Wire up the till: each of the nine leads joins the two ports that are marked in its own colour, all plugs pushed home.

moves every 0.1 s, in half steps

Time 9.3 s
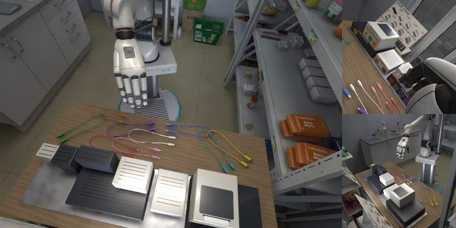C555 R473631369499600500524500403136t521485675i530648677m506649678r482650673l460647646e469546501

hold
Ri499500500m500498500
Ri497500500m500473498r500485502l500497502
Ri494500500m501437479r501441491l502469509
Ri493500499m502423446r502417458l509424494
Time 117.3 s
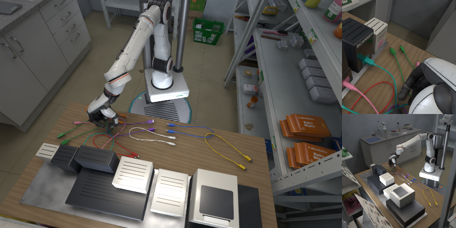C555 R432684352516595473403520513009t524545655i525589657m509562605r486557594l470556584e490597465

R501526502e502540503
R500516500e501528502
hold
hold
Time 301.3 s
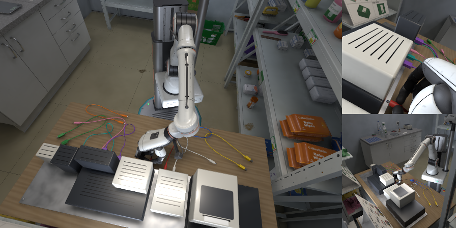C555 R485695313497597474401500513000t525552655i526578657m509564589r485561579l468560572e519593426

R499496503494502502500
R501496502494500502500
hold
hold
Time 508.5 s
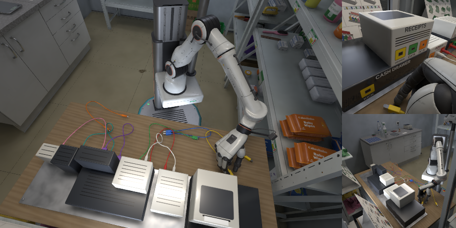C555 R581696306520587455409500459009t521545677i523587678m508562606r485557593l469556585e542596427

R498506504i500501500
R498502504i500501500
R498500501
Ri500501500
hold
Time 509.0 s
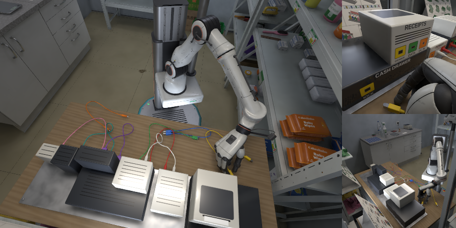C555 R581698306520587454409500459009t521545677i523587678m507562606r485557593l469556585e542596427

Rm499500499
hold
Ri501501500
Rt500505500i501498501
Rt500506500i501497501
Ri501496500
Rt500505500i501494500m499500500
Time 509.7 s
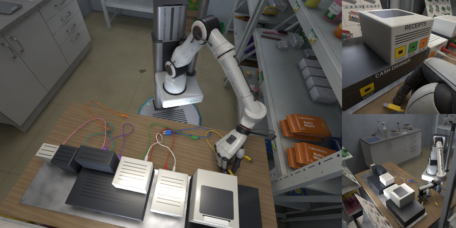C555 R581698306520587454409500459003t522550677i525585679m507562605r485557593l469556585e542596427

Rt500505500i501495500
Rt500505500i500498500
Rt500504498i499495498m501500500l501500499
Rt501509497i500490496m502500496r500501496l501500496
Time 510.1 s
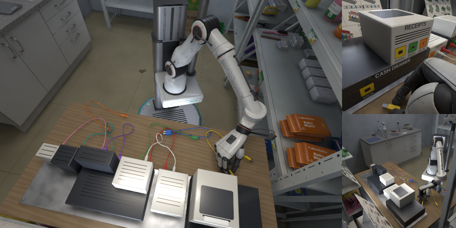C555 R581697306520587454409500459000t522553677i525582679m506562605r485557593l470556585e542596427

Rt501514495i501484494r500500496
Rt502515495i501486495m501500495r500500496l501501496
Rt502516495i501486495m500500496r500500496l501501496
Rt502515495m500500496r500501496
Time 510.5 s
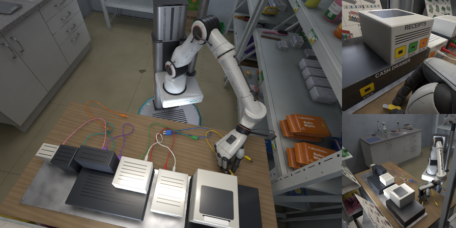C555 R581698306520587454409500459000t521553676i524581678m508562600r486557588l470556580e542596427

Rm501500496r500501496l500501497
Rm501500496r500501496l500501497
Rm501500496r500501496l500501497
R497490502t502516495i501484495m500500496r500501496l500501497
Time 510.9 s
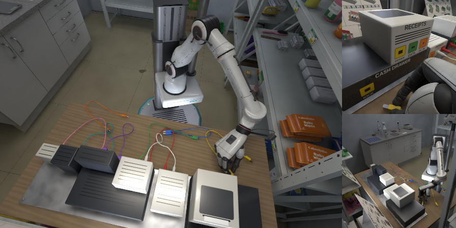C555 R581698306520587454409500459000t520553676i524581678m509563595r486558583l469558575e542596427

R497466502t503516495m500500496l500501497
R495448503502502496500i502484494m500501496r500502498l500501498
R489454505503506483500
R484470506506508472500
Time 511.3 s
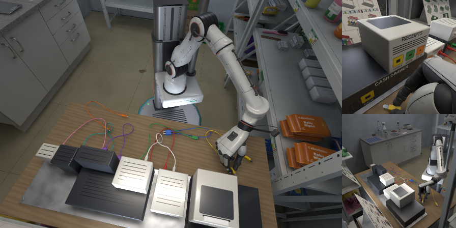C555 R580690306522586455408503461000t520553676i523580678m509563590r486560580l469559573e539594430

R480480506505510468500r499501499
R481482508505512465500
R481484508505512465500
R483486507505510465500
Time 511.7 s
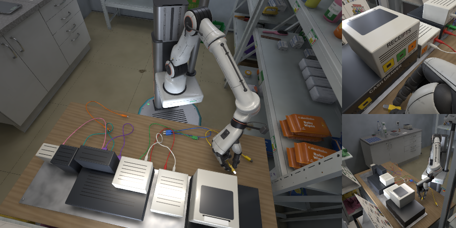C555 R578686307539580455409527469000t520553676i523580678m509564590r485561580l469559572e532591435

R481490508507512464500
R482490509507512467500
R482492509507510467500
R484494508505510465500
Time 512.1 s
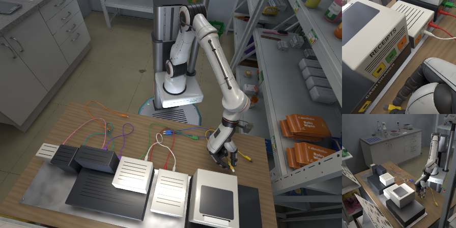C555 R575684309556569454418553480000t520553676i523580678m509564590r485561580l469559572e527589439

R484492508505510465500
R483494511507510467500
R484494508507512467500
R484496508507512467500
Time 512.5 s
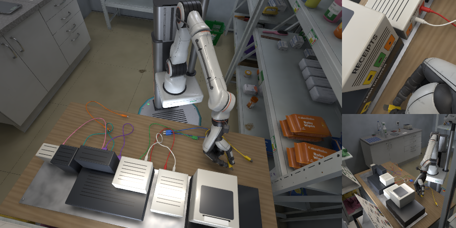C555 R573682310567556451431571488000t520553676i523580678m509564590r485561580l469559572e523588443

R485494510505510465500
R485494510505510465500
R485496510505510465500
R487494509505510465500
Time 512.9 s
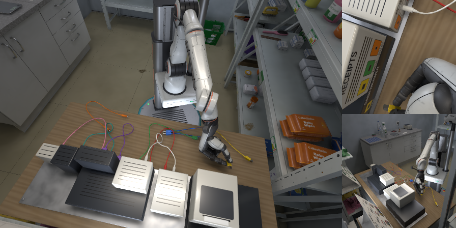C555 R570680311575538446454589497000t520553676i523580678m509564590r485561580l469559572e521588445

R487494509507510464500
R485494510507510464500
R485494510505512465500
R484492508505512465500
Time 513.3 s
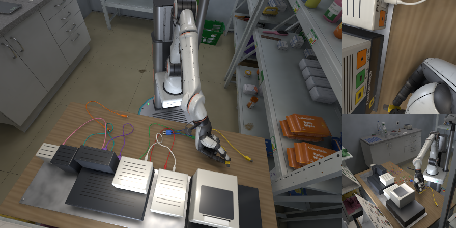C555 R567678313578520440479598505000t520553676i523580678m509564590r485561580l469559572e519587446

R483492504505510465500t502516495
R483492499503510469500
R486494486501506480500
R490496478501502490500
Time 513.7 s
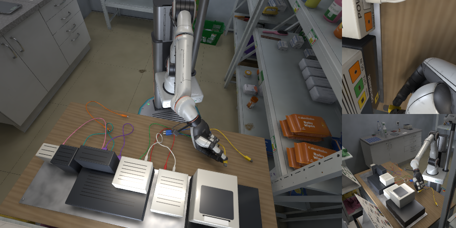C555 R563676312576505435500600508000t520553676i523580678m509564590r485561580l469559572e518588445

R494498484
R498498497
hold
hold
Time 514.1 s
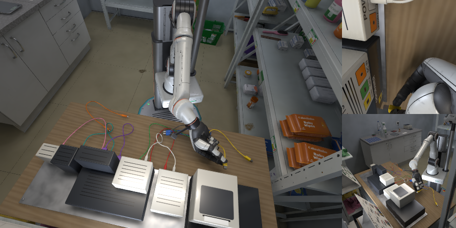C555 R563676310576504435502600508000t520553676i523580678m509564590r485561580l469559572e518588443

R497500495
R494500487502502499500
R493500478
R493502476502502499500
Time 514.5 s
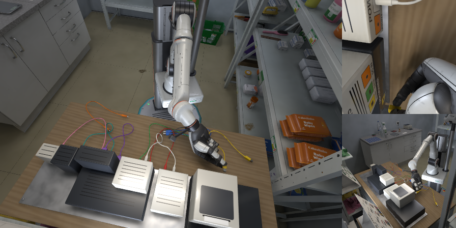C555 R562676306575504434502600509000t520553676i523580678m509564590r485561580l469559572e517589440

R492502474502502499500
R493500476
R494498480501502497500
R496498486
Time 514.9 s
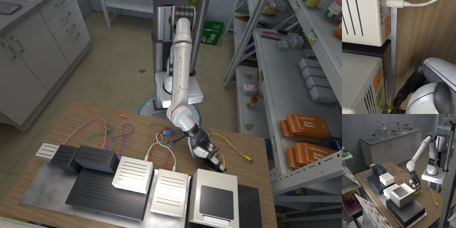C555 R561676301575504434503599510000t520553676i523580678m509564590r485561580l469559572e517590435

hold
hold
R499498503500500500500
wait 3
R500498500
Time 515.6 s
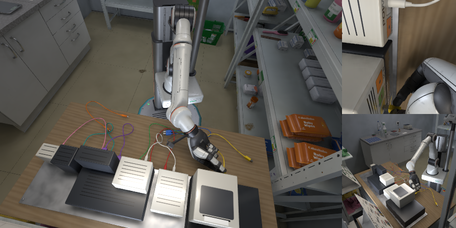C555 R560676300575504434504599510000t520553676i523580678m509564590r485561580l469559572e517590434

R501498497501500497500
R499498496
R498498497500500500500
R499498496
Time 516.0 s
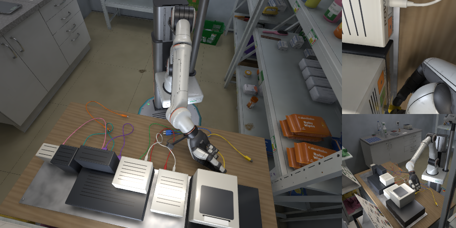C555 R560676300575504434504599511000t519553676i523581678m509564590r485561580l469559572e517590433

R499498496
hold
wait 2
Rt504521493i503479492
R499496496502500499500t505522492i504477491
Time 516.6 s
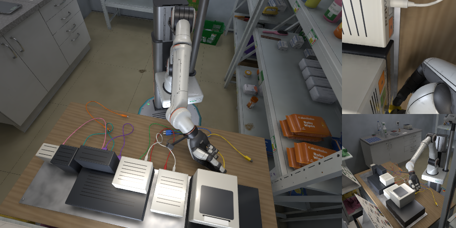C555 R560677299575504434504599511000t519554676i523581678m509564590r485561580l469559572e517591433

R498496494504498499500
R499496491504498499500
R498494489504500499500
R498494489503500498500
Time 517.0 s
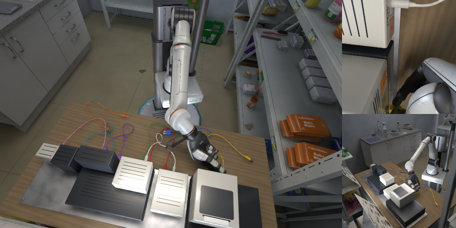C555 R560677299575506435505599515000t518555676i524581678m509564589r485561580l469559572e517591431

R499494488502498499500
hold
R500494493500500500500
hold
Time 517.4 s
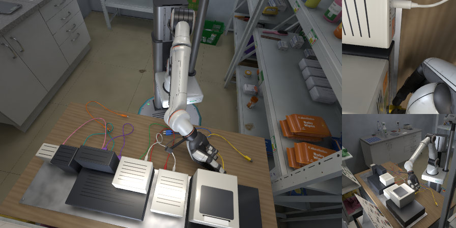C555 R560676298576507436505599516000t518555676i524581678m509564589r485561580l469559572e516591430

hold
hold
R502494492502504499500t507523492i503473489
R502494489506506498500t507524491
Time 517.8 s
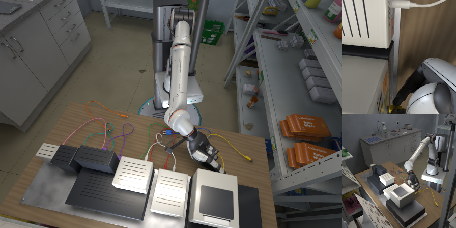C555 R560676298576507435506598517000t518555676i523581678m509564589r485561580l469559572e517591430

R502492489506506498500
R502494489506506498500t508524491
hold
hold
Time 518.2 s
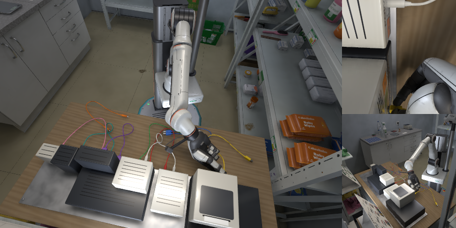C555 R560676298573510433507597522000t517555675i523581678m509564589r485561580l469559572e517591430

R501496490500502500500
hold
hold
R501496494t507518494i504479492
R502498499t502506498i501493498
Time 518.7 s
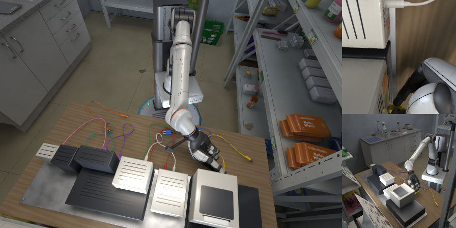C555 R560676298573510433507597522000t517555676i523581678m509564589r485561580l469559572e517591431

R502498499t500499500i500501500
R502498499t500499500
Rt500498500i499502500
R501498502t500498500
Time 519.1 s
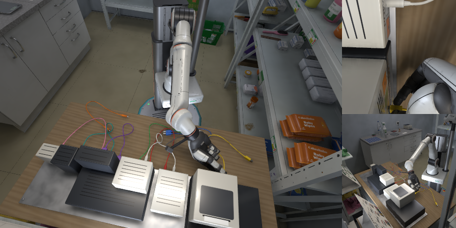C555 R560676297573510432507597522000t517553676i522584679m509564589r485561580l469559572e517591431

Rt501494500i499505499m500499502r500499502l500499502
Rt502492500i499507499m500501505r500498506l500500504
R499498503t503493501m500499506r500498505l501498504
Rt503496501i500502501m500496507r500498509l501497508
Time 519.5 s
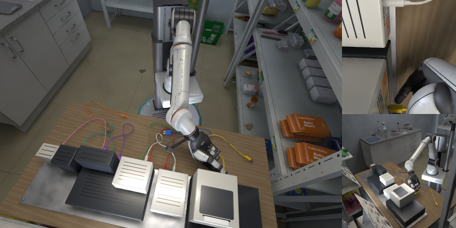C555 R560676297573510432507597522010t519545676i522590678m509564594r486559585l469558576e517591431

Rm499498509l501498506
Ri500498500r500499506l500501504
R499498503m500502505r500500503l501500502
Rm500501503r500500502l501500502
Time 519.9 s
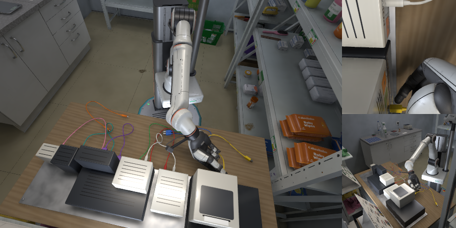C555 R560676298573510432507597522011t521544677i522589678m509561603r486557592l469557582e517591431

R499498503m500500503
R501498504r500500501l501499501
Rm500500501
Rl500499501
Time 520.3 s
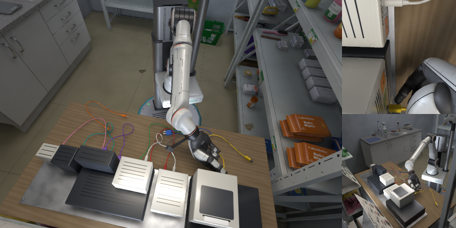C555 R560676298573510432507597522010t521544677i522589678m509561605r486557594l470555584e517591431

hold
hold
R502496506500498507500t501497500i500503500
R504496509499498517500
R507494510501498526500
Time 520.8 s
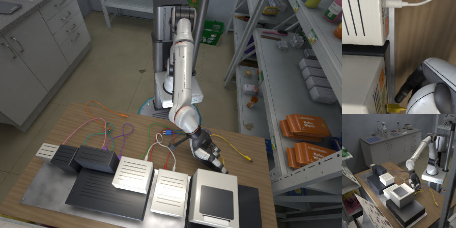C555 R561676299573516433499598522014t521541677i522591678m509562606r486557594l469555585e518591433

R504494507503498534500
R503492505503498537500
R503492505500498536500
R505494504500498536500
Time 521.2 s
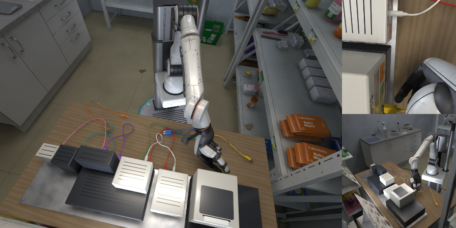C555 R561676300568535435473594522015t522541677i522592678m509562606r486557594l469555585e520590436

R505492504501498538500
R506492506501500538500
R506494506502500535500
R508494504502498535500
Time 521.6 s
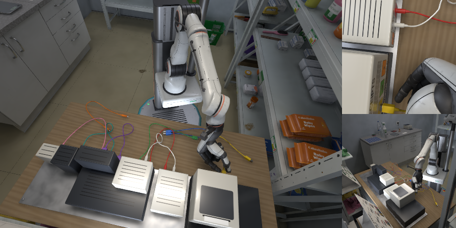C555 R562675301558550436451585522015t522541677i522592678m509562606r486557594l469555585e523590437

R506494506503498537500
R506494506501498538500
R508496504500500536500
R508496504500500536500
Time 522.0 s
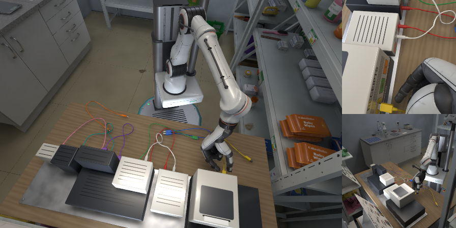C555 R563675302542566438428566522015t522541677i522592678m509562606r486557594l469555585e527591434

R508498504501498538500
R508498504501498538500
R509498506502498535500
R509496506502498535500
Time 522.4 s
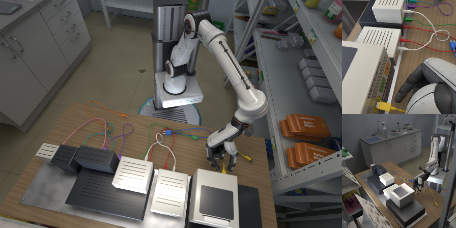C555 R564675303524576440413544520015t522541677i522592678m509562606r486557594l469555585e533593430

R507498507500498536500
R507500507500498536500
R506500506500500536500
R506500506500500536500
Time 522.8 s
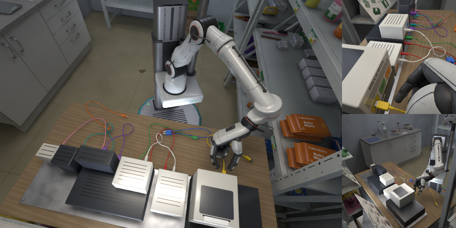C555 R565675304504580440404519519015t522541677i522592678m509562606r486557594l469555585e539596426

R509500506500498536500
R506500506500498529500
R502500503501500519500
R499502503499500510500
